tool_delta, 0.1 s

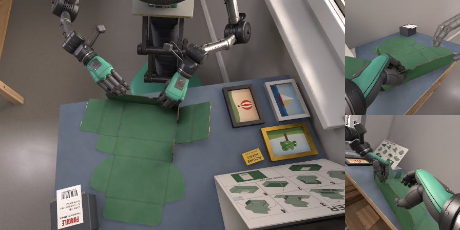R -184 689 422, 53 81 -23, 46 -51 -73, 50, tips 15 14 124, 21 80 125, 4 79 125, -12 80 121, -28 82 109. L -49 747 394, -52 85 -1, 18 12 98, 0, tips 17 -44 123, 21 -56 125, 3 -54 124, -12 -53 121, -27 -52 109. Base. Camera 1626, 0 92 40, 100 0 0

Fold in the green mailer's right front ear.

R495494489496500481500i500500500m500500500r500500500l500499500 L493501512498499498500t505461474i498524488m502512494r500504498l501500499 B500500500
